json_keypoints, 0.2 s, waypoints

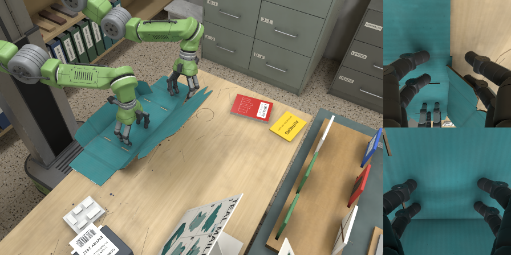R 560 -36 17, 1 1 -100, 1 100 1, 79, tips 19 -47 147, 18 48 146, -18 47 147, -18 -48 146. L 609 209 30, 6 -37 -93, 100 -3 8, 45, tips 19 30 147, 18 -31 147, -18 -31 147, -18 32 147. Base. Camera 1109 -557 934, -32 55 -77, 85 52 1
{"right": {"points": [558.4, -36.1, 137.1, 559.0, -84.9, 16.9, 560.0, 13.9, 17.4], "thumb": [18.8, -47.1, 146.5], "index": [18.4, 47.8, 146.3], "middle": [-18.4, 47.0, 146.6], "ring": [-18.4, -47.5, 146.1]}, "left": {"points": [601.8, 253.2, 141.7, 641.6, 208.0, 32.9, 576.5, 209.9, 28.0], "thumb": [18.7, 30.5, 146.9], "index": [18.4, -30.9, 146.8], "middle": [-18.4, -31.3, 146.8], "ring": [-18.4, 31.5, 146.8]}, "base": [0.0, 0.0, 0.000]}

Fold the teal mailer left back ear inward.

{"right": {"points": [557.2, -36.6, 124.0, 556.8, -78.3, 4.0, 557.6, 5.1, 4.0], "thumb": [18.7, -47.1, 146.7], "index": [18.4, 37.8, 147.3], "middle": [-18.4, 46.3, 146.4], "ring": [-18.4, -39.0, 147.9]}, "left": {"points": [576.1, 245.5, 145.8, 615.1, 199.9, 36.9, 550.0, 201.9, 32.3], "thumb": [18.7, 30.6, 146.9], "index": [18.4, -30.7, 146.8], "middle": [-18.4, -31.5, 147.0], "ring": [-18.4, 30.9, 146.8]}}
